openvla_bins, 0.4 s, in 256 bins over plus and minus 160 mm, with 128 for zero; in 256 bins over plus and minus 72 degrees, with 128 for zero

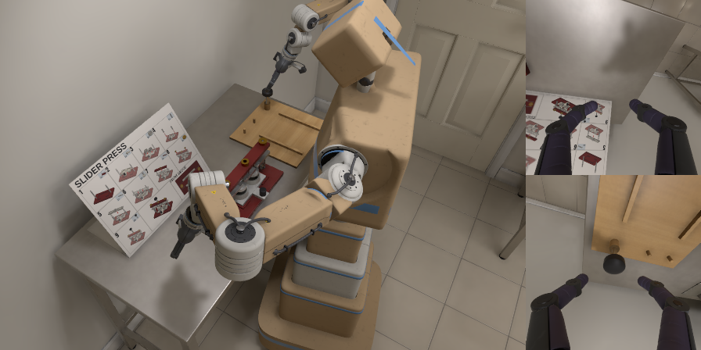R 33 -362 1708, -40 49 77, -31 72 -62, 73, tips 0 -45 146, 0 44 147. L -229 190 1198, -40 53 74, -27 71 -65, 46, tips 0 32 146, 0 -31 147. Base. Camera 1200, 0 -65 -76

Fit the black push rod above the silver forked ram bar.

128 129 129 128 128 128 150 128 128 128 128 128 128 125 132 125 132 122 122 94 128 128 128 128 128 128 128 128 128
